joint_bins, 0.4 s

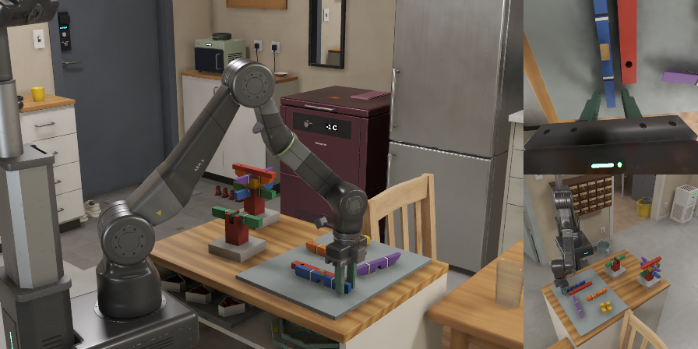R joints 19 49 85 0 46 62, 530 -230 29, 0 0 -100, 99 16 0, 36. Torso joints 460. Base. Camera -535 -1278 770, 58 76 -29, 79 -61 -1

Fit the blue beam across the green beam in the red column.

128 128 128 128 128 128 0 128 128 128 128
